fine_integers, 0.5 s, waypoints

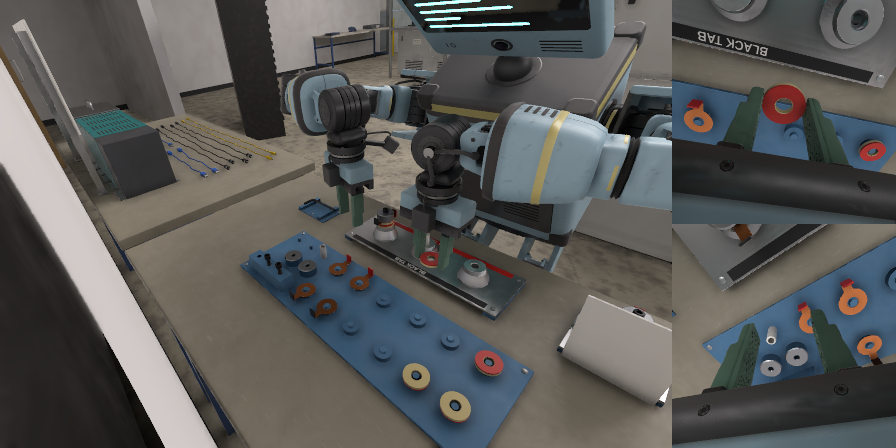R 481 -124 998, -1 0 -100, 31 95 0, 48. L 456 51 965, 0 0 -100, 1 100 0, 37. Base. Camera 882 293 1347, -55 -64 -54, -72 69 -7
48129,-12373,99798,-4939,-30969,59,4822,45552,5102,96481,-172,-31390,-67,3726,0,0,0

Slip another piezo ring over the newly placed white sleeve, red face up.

55241,-20297,100142,-7999,-30355,74,4822,40321,-921,96551,-188,-31375,-7,3137,-8,-17,0
